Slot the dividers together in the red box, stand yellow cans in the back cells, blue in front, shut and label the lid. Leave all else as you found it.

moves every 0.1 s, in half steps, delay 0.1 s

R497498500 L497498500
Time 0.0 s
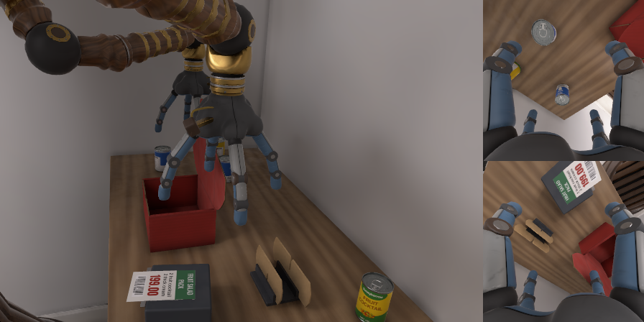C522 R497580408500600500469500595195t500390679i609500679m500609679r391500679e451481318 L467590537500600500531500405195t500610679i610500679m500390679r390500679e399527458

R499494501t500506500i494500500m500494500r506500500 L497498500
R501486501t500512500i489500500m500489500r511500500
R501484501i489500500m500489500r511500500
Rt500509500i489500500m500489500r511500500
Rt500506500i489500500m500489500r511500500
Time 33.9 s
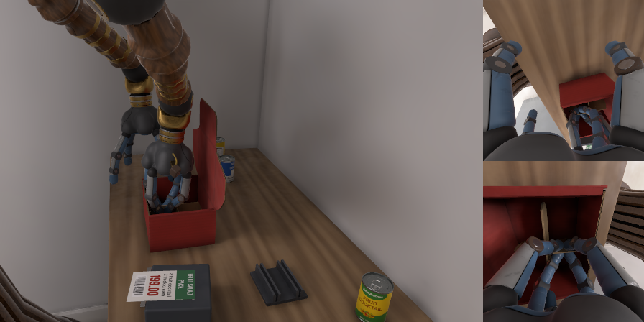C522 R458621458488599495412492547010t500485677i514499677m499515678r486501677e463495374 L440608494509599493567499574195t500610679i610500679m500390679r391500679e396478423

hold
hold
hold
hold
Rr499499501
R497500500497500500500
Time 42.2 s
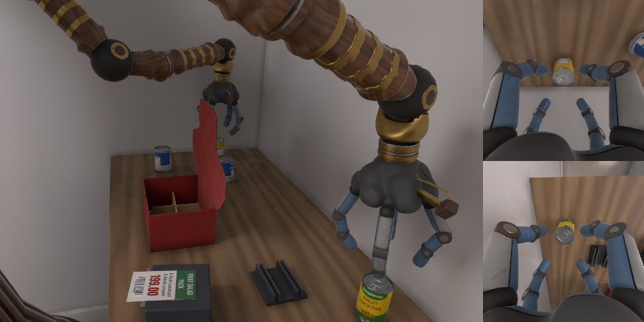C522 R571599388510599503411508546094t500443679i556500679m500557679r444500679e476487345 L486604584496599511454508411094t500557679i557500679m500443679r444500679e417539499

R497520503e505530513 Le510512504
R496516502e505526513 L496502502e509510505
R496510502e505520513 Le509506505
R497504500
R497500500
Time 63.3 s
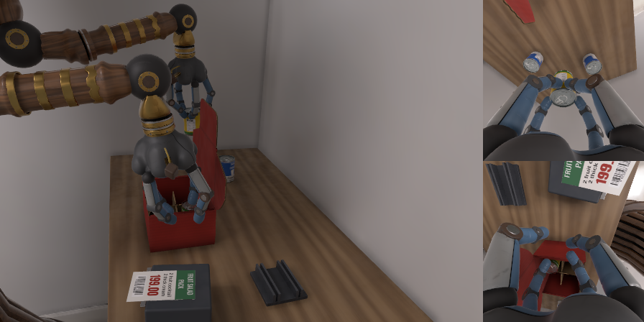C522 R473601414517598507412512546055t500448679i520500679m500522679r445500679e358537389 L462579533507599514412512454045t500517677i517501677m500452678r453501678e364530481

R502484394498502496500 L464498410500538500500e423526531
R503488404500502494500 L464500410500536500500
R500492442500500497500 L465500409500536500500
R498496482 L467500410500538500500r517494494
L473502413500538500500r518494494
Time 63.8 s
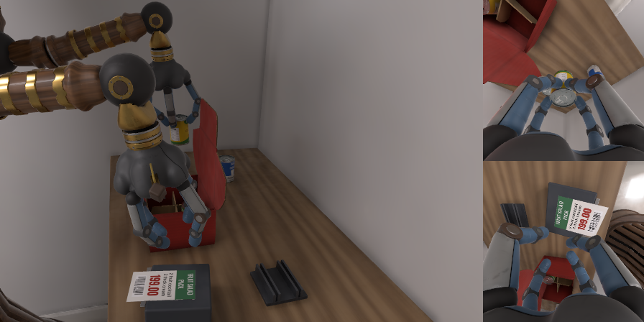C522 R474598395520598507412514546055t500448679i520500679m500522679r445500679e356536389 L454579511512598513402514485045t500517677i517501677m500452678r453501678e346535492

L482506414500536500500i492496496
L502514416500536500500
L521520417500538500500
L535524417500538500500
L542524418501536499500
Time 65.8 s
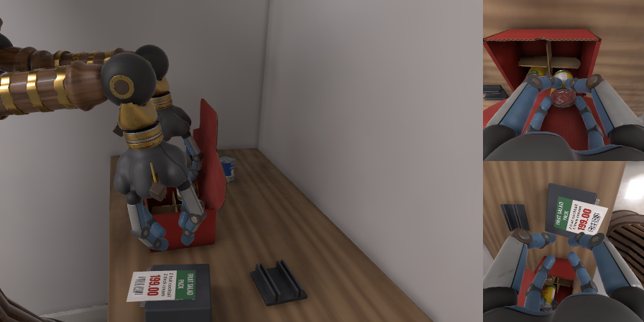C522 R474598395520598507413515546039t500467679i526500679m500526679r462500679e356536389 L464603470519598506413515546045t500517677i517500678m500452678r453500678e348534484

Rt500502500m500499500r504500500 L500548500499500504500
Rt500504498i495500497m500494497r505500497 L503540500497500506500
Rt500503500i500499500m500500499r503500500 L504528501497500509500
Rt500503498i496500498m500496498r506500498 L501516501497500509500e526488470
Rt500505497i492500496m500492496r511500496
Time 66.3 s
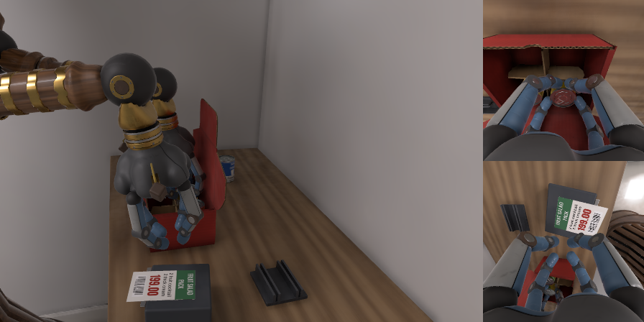C522 R474598395520598507413515546029t500475678i524500678m500523677r472500678e356536389 L465615470513599504412510546046t500517677i517500678m500452678r453500678e352533479

Rt500499500i502500501m500502501r502500500
Rt500498502r499500502
hold
hold
hold
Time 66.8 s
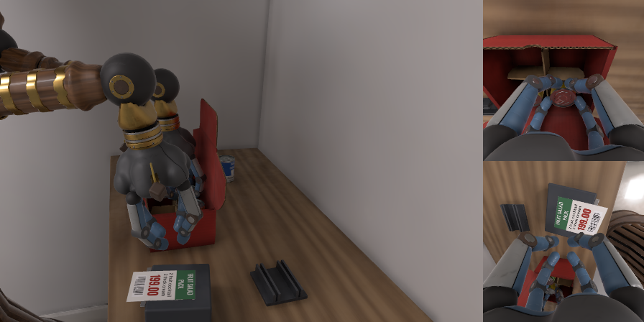C522 R474598395520598507413515546032t500474679i525500679m500525678r474500679e356536389 L465616470512599504412509546046t500517677i517500678m500452678r453500678e354532477

R497498503
hold
R497498503
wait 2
Lt500508502i503500500m500497500r495500500
Lm500495500r496500500
Li503500500
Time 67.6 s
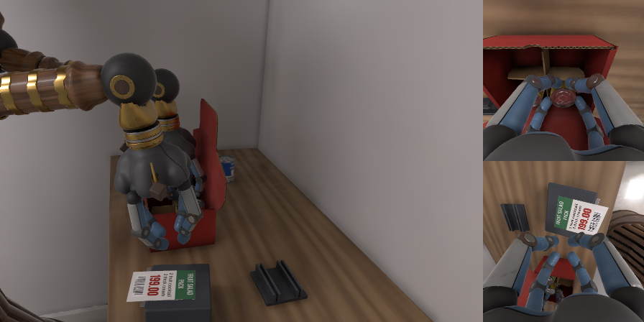C522 R474598395520598507413515546032t500474679i525500679m500525678r474500679e356536389 L465616470512599504412509546050t500520678i518501678m501451678r452501678e354532477

Li503500500m500496500r497500499
Lt500499500i503500500m499500500
L499500501t500498500m500502500r499500500
hold
Lr501500501
hold
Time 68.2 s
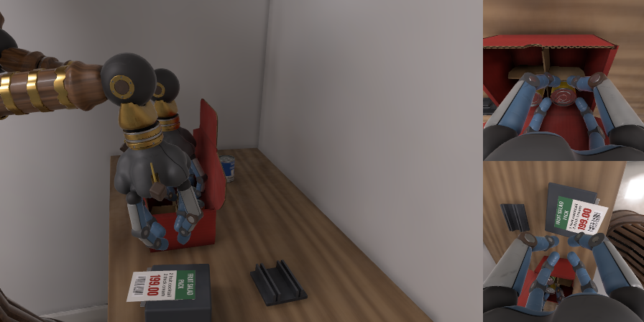C522 R474598395520598507413515546032t500474679i525500679m500525678r474500679e356536389 L465616470512599504412509546055t500523679i522500677m500448678r448501678e354532477

Lr502499501
Lr501500501
Lr499500500
L496494502t500513500i513500501m500516501r515500500
L494468506t500518500i519500502m499510501r510500500
L490444516500498500500t500522500i523500502m499504501r503500500
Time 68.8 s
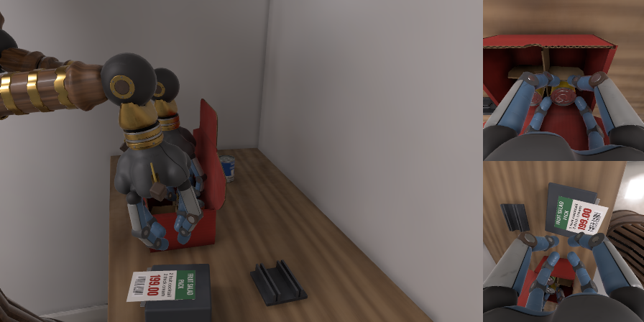C522 R474598395520598507412514546032t500474679i525500679m500525678r474500679e356536389 L465613471512599504412509546059t500533679i531500678m502455680r455502680e353532478

L477448542499486501500t500520500i521500501m498494499r493498499
L465466569496472502500t500516500i517500500m500488500r487499500
L457482589494464503500r490500500
L453494599494462503500r495500500
L451498603494462503500
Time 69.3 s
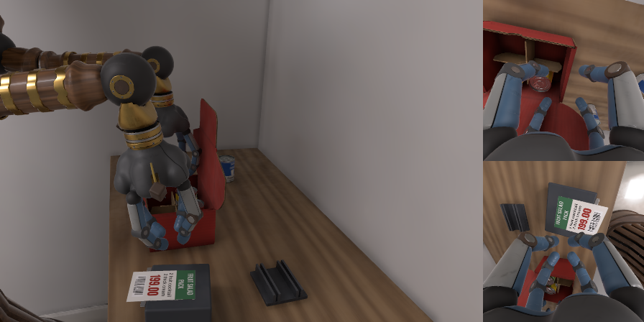C522 R474598395520598507412515546032t500474679i525500679m500525678r474500679e356536389 L456605489510599504403509522089t500555679i554500679m500446679r446500679e345536492

L450496602494464503500
L449496600496464504500
L450496599496464504500e466500570
L450496599494462503500
L454494597496462502500
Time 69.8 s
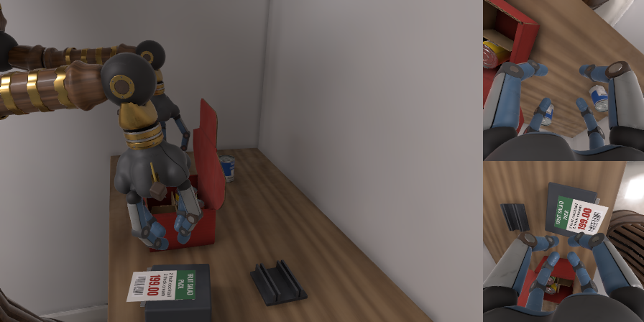C522 R474598395520598507413515546032t500474679i525500679m500525678r474500679e356536389 L443604517507600502401507486090t500555679i555500679m500445679r446500679e334536514

L463496594496464502500
L478496581494466503500e499500499
L503496549497472503500e526504467
L523498519499482501500
L531500505499486501500
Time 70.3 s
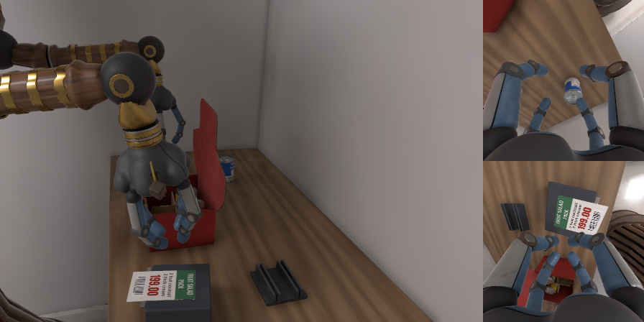C522 R474598395520598506413515546032t500474679i525500679m500525678r474500679e356536389 L439603535505600499409504460090t500555679i555500679m500445679r445500679e333536516

L530500501500486503500
L533500501501484501500
L544498503501482501500
L555496506501480501500
L562496504501480501500
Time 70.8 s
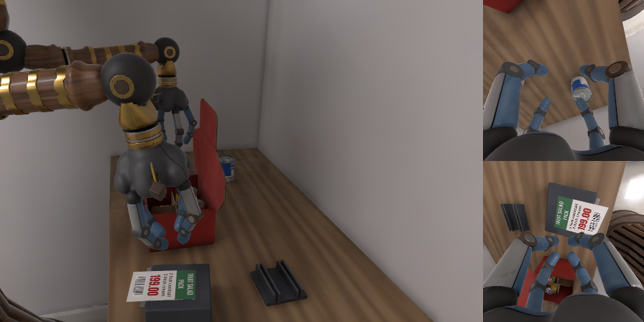C522 R474598395520598507413515546032t500474679i525500679m500525678r474500679e356536389 L452603536503600497417501444090t500555679i555500679m500445679r445500679e359532486

L572498503499478501500
L589498502499472501500
L602496503499466501500
L608494506499464501500
L609494507499464501500
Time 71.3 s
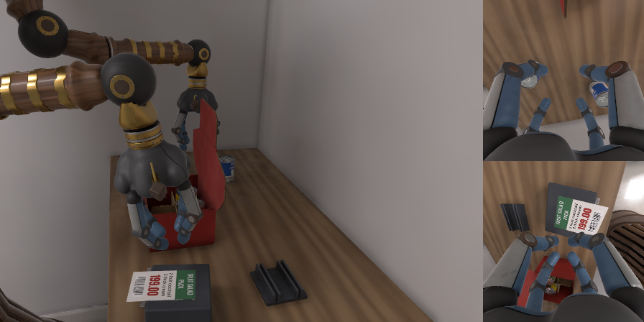C522 R474598395520598507413515546032t500474679i525500679m500525678r474500679e356536389 L473604537501600495434497425090t500555679i555500679m500445679r445500679e384522482

L608494509499464499500
L588494506499470499500
L545494505
L511494500
L499496499503500497500
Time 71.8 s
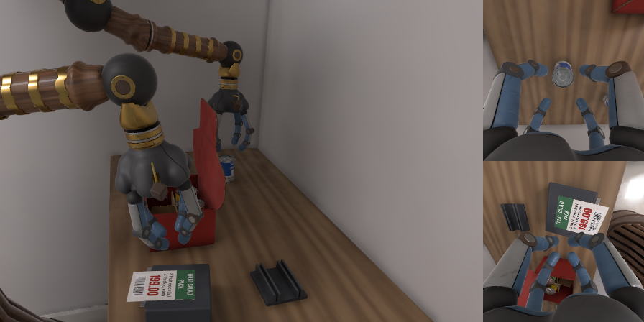C522 R474598395520598507412515546032t500474679i525500679m500525678r474500679e355536389 L495603539501600493454494411090t500555679i555500679m500445679r445500679e408505491

L497496500
hold
hold
Le493508519
Le485516527
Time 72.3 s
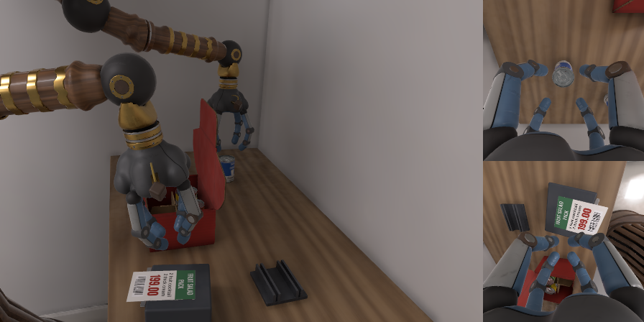C522 R474598395520598507413515546032t500474679i525500679m500525678r474500679e356536389 L495603538502600494454496411090t500555679i555500679m500445679r445500679e406507491

Le487516529
Le488512527
Le489510529
Le489510529
Le492510528
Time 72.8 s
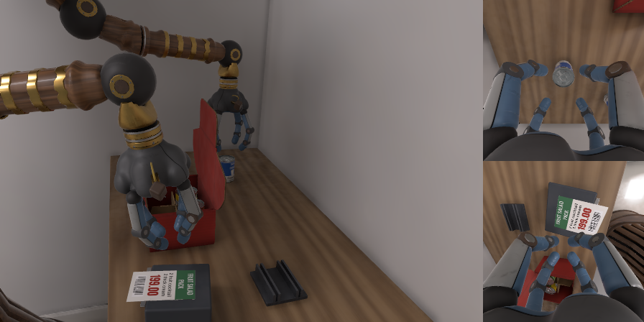C522 R474598395520598507413515546032t500474679i525500679m500525678r474500679e355536389 L495603539502600494454496411090t500555679i555500679m500445679r445500679e402511496

Le492508528
Le492506528
Le494506527
Le494504527
Le495502528
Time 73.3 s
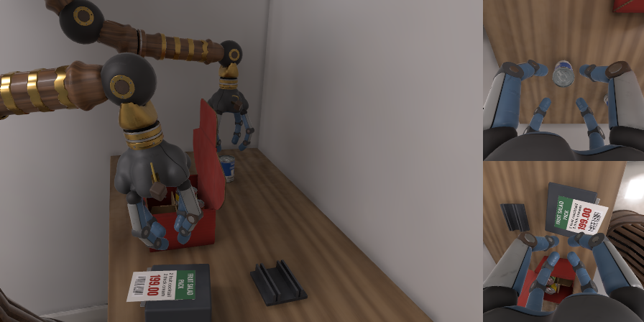C522 R474598395520598507413515546032t500474679i525500679m500525678r474500679e356536389 L495603538502600494454496411090t500555679i555500679m500445679r445500679e398514503

hold
hold
hold
L499522501499500499500
L499546501
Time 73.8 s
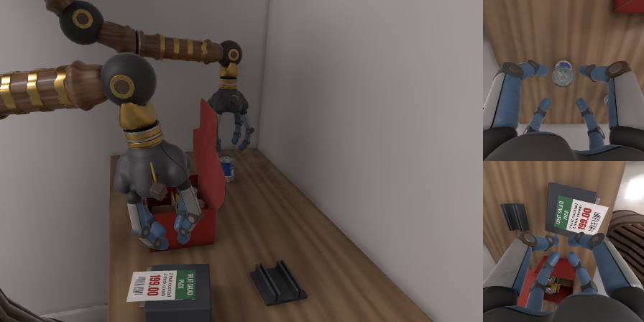C522 R474598395520598507413515546032t500474679i525500679m500525678r474500679e356536389 L495604539502600494454495411090t500555679i555500679m500445679r445500679e397515506

L497550503
L496542507
L495530511499500499500
L493520513
L493510507
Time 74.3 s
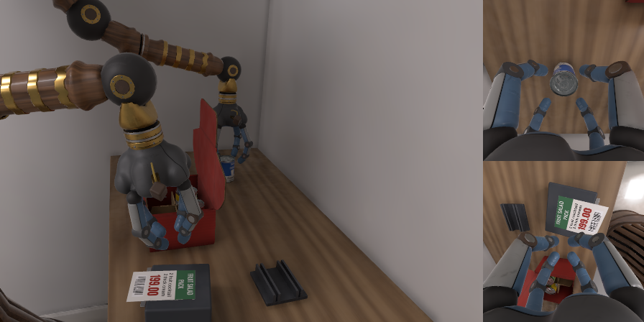C522 R474598395520598507413515546032t500474679i525500679m500525678r474500679e355536389 L494616541502600492454494411090t500555679i555500679m500445679r445500679e400512510

hold
hold
Lt500496500i497500500m500504500r503500500
L497498500t500494500i494500500m500506500r506500500
Lt500494500
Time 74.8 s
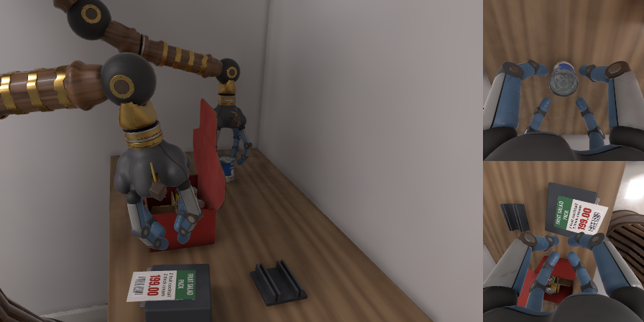C522 R474598395520598507413515546032t500474679i525500679m500525678r474500679e355536389 L494617541502600493454494411087t500553679i554500679m500447679r447500679e400512510

Lt500494500i494500500m500506500r506500500
Lt500494500i494500500m500506500r506500500
Lt500494500i494500500m500506500r506500500
Lt500499500i494500500m500506500r506500500
Li499500500m500506500r506500500
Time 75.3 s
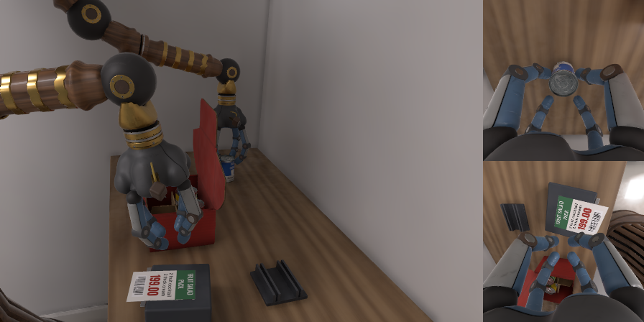C522 R474598395520598507413515546032t500474679i525500679m500525678r474500679e356536389 L494617541502600493454494411070t500545680i545500679m500456679r456500679e400512510

Lm500506499r506500499
Lm500506499r506500499
Lm500506500r505500500
Lm500505500r504500500
Lm500505500r504500500
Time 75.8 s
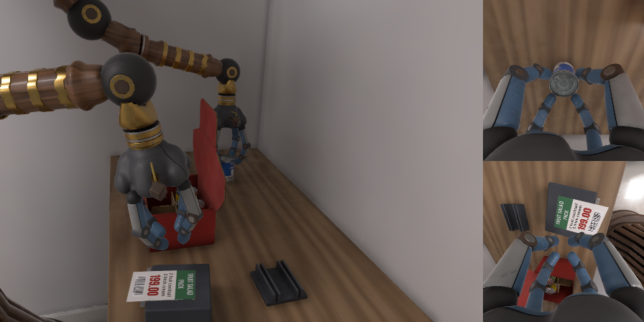C522 R474598395520598507413515546032t500474679i525500679m500525678r474500679e356536389 L494617541502600493454494411063t500546679i545500679m500464679r464500679e400512510

Lm500506499r505500500
Lm500505500
Lm500505500r504500500
Lm500504500r505500500
Lm500505500r505500500
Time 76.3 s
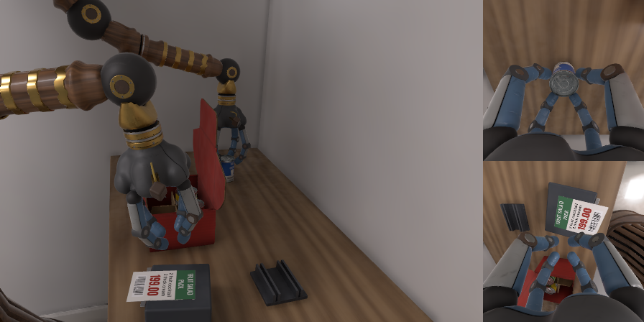C522 R474598395520598507413515546032t500474679i525500679m500525678r474500679e356536389 L494617541502600493454494411055t500546679i545500679m500472679r470500679e400512510

Lm500505500r505500500
Lm500501500r505500500
Lt500495498i494500498m500504498r504500498
Lt500490497i488500496m500510495r509500495
Lt500485495i481500493m500516492r515500492
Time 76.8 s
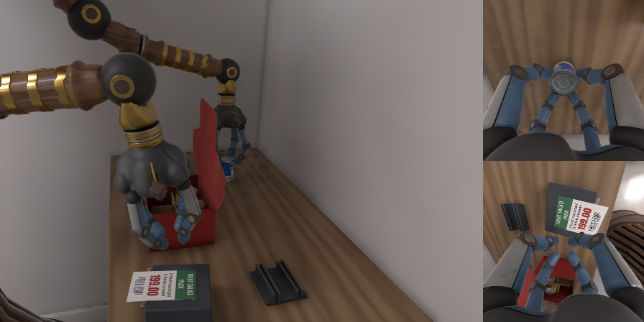C522 R474598395520598507413515546032t500474679i525500679m500525678r474500679e356536389 L494617541502600493454494411051t500545679i544500679m500475679r474500679e400512510

Li481500493m500517491r516501492
Li481501493
L497496500
Lr515501492
Lm502516492
hold
L497490500
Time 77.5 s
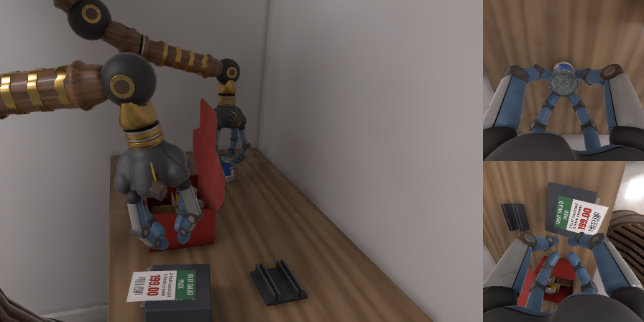C522 R474598395520598507413515546032t500474679i525500679m500525678r474500679e355536389 L494617541502600493454494411050t500544679i543499679m500475678r475500678e400512510

L497460500
L497428500
L499414499i482502493
L497412500
L499410501
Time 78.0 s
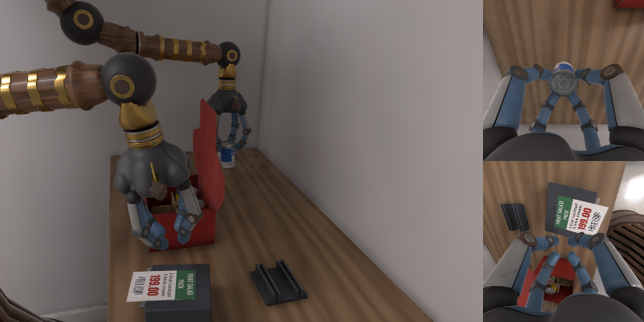C522 R474598395520598507413515546032t500474679i525500679m500525678r474500679e355536389 L494602541503600493454495411050t500544679i543500679m500475678r475500678e396515507

L500412500
L499414499
L497420500
L497450500
L497482500i482503494m502515492r514502493
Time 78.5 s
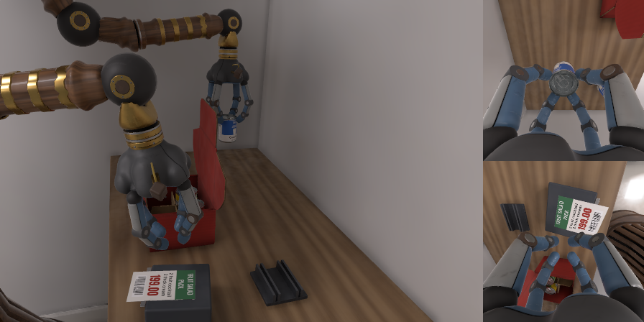C522 R474598395520598507412515546032t500474679i525500679m500525678r474500679e356536389 L494580541503600493454495411050t500545679i543500679m500476678r475500678e396516505

hold
hold
hold
hold
Re506504508 L497498500
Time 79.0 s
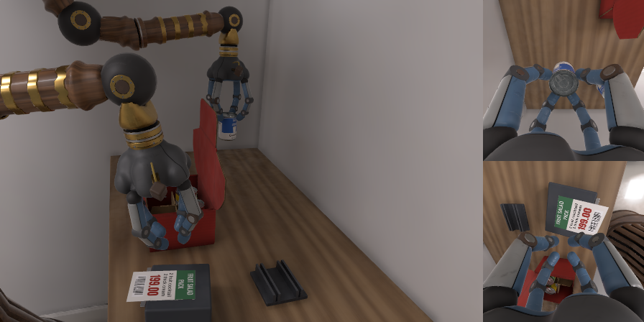C522 R474598395520598507413515546032t500474679i525500679m500525678r474500679e355536389 L494579541502600493454494411050t500545679i544500679m500476678r475500678e396515505

Re507510507 L497506500e506506503
R497496500e507520501 L497516500e506516503
Re510528498 L497524500e506524503
Re510534498 L499528501e506528503
Re513536498 L499530501e506530503
